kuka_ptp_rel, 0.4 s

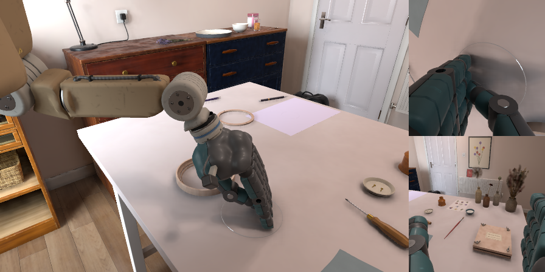R joints 29 27 58 112 -65 -1, 687 -200 296, 50 86 -7, 87 -50 3, 156, tips 0 -96 181, 43 93 184, 14 93 184, -14 93 184, -43 93 184. L joints -22 15 113 16 -62 -2, 369 340 26, 48 0 -87, -87 2 -48, 0, tips 0 -11 181, 43 -20 196, 14 -20 196, -14 -20 196, -43 -20 196. Torso joints 745. Camera 350 -106 422, -15 87 -47, 99 16 -4

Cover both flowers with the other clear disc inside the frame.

R: PTP_REL {A1 0.08, A2 -0.03, A3 -0.13, A4 -0.03, A5 -0.02, A6 -0.03}
L: PTP_REL {A1 -10.69, A2 -7.07, A3 6.73, A4 -0.54, A5 2.10, A6 -11.49}
L: SET_index({index_x 0.0, index_y 4.2, index_z -1.9})
L: SET_middle({middle_x 0.0, middle_y 2.2, middle_z -0.9})
L: SET_ring({ring_x 0.0, ring_y 2.2, ring_z -0.9})
L: SET_little({little_x 0.0, little_y 4.4, little_z -1.9})
